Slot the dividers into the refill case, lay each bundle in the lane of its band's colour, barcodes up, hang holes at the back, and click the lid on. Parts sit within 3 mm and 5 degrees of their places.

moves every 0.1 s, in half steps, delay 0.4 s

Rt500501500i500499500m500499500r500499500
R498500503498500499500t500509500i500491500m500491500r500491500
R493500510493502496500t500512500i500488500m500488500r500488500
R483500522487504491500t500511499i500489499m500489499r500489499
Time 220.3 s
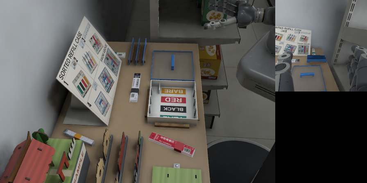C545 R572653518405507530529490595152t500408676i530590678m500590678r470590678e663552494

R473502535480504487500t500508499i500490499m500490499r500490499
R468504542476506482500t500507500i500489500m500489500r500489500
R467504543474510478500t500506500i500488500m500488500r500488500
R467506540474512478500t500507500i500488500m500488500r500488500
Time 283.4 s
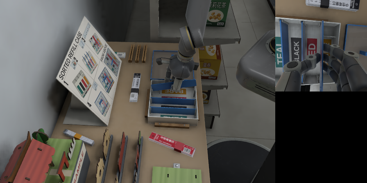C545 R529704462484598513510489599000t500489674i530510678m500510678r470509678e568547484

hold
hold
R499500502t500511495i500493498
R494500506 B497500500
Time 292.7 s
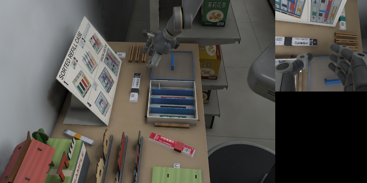C545 R503694499457586526515478596045t500464676i530533679m500533678r470533679e584550488

R476502534503502495500
R480500527e475512486
R481502526502500497500e494518513
R483506527500500496500e505522529
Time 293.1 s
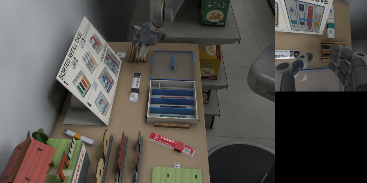C545 R492696517461587529515475596046t500464676i530533679m500533678r470533679e571553480

R484506525500500496500e510522535
R484504525500500496500e510524535
R478510534502502494500e509538541
R472516544500502493500e505552548
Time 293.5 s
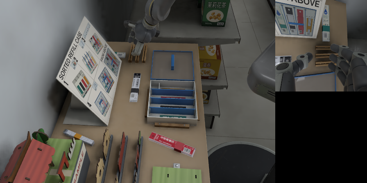C545 R487697523463588530515474595046t500464676i530533679m500533678r470533679e565556477

R475516539500500493500e501546536
R485510524e499530521
R492504509
hold
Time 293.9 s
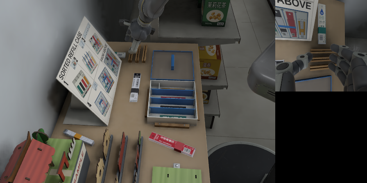C545 R483698530467589531514473595046t500464676i530533679m500533678r470533679e567563486

hold
hold
hold
B503500500
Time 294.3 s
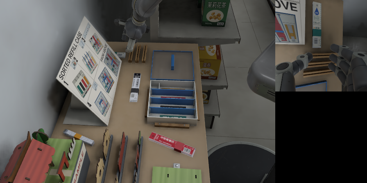C545 R479701536471591530513472595046t500464676i530533679m500533678r470533679e567570492

B512500500
B524500500
B528500500
B519500500
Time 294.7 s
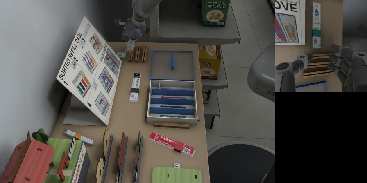C545 R479701535470590531513472595046t500464676i530533679m500533678r470533679e567570492

hold
hold
hold
hold
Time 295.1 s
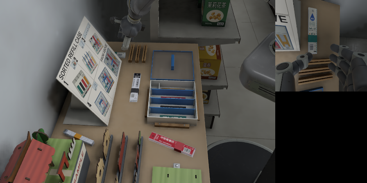C545 R472701541470591530513472595046t500464676i530533679m500533678r470533679e561570497

R497504505496500495500
R497506505492500490500
R491514511486502481500
R486520515481502474500
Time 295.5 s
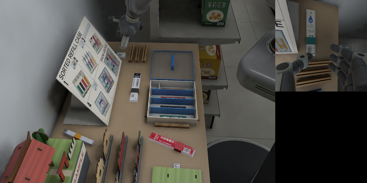C545 R472701542470590531513472595046t500464676i530533679m500533678r470533679e560570498

R484522514480502473500
R486522510480502475500e469602511
R490524508484500477500e471600500
R496530509489500484500e476590496
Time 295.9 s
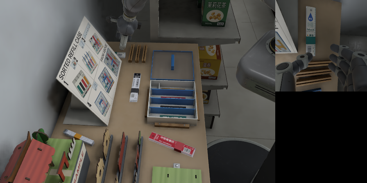C545 R471703543478594525512477597046t500464676i530533679m500533678r470533679e561577503

R497528505494500491500e487562494
R499522502e492536497
R500512500e499516502
R500508500e502510504
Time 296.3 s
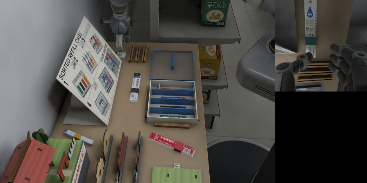C545 R468708545497599511509489599046t500464676i530533679m500533678r470533679e555598506

R503504507e504506505
R505504515e504510505
R507504526
R509504537
